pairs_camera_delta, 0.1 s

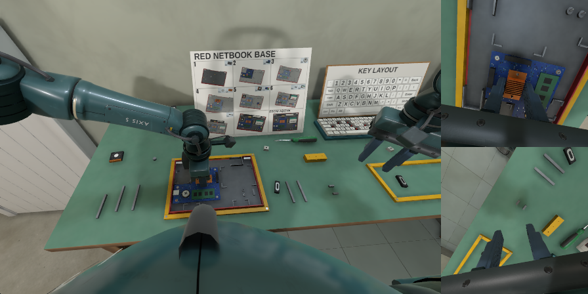R 366 33 409, 0 67 74, -80 -44 40, 39. L -53 94 533, 2 66 75, 9 75 -66, 31. Base. Head -5 48. Camera 1300, 0 -67 -74

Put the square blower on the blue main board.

R: position x=+0 y=+0 z=+0 | L: position x=+0 y=-7 z=-8 | base forward=+0 left=+0 turn_left=+0.0
